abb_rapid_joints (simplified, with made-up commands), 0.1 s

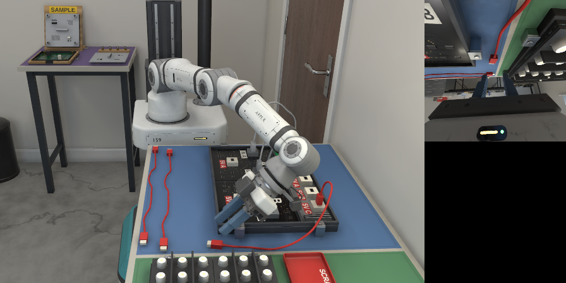R joints -20 73 28 -45 92 -71, 792 102 885, 7 -72 -69, 100 9 0, 34. Torso joints 431. Base. Camera 1543 -25 1460, -89 12 -44, 12 99 2
MoveAbsJ [-20.2,73.5,28.5,-44.7,92.3,-70.9], v10, fine, tool0;
g_MoveTo 33.7;
Set_torso [430.6];
Set_base [0.0,0.0,0.0];

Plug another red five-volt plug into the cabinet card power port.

MoveAbsJ [-20.2,73.5,28.4,-44.7,92.4,-70.9], v10, fine, tool0;
